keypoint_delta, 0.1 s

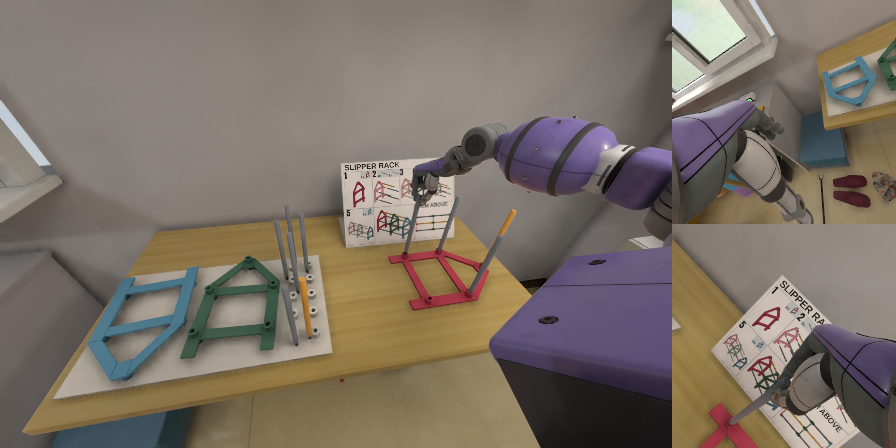R 231 354 566, -2 100 4, -47 -4 88, 1, tips 16 36 124, 16 58 125, 7 46 62, -10 43 56. L -505 225 -153, 0 100 0, 56 0 -83, 96, tips 15 12 123, 21 -106 124, 4 -106 125, -13 -107 122. Base. Head -34 38. Camera 591, 0 61 79, 100 0 0

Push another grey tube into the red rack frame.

R500497501498500503502500495t500511496i502489496m500500500r500500500 L500500501 B500500500
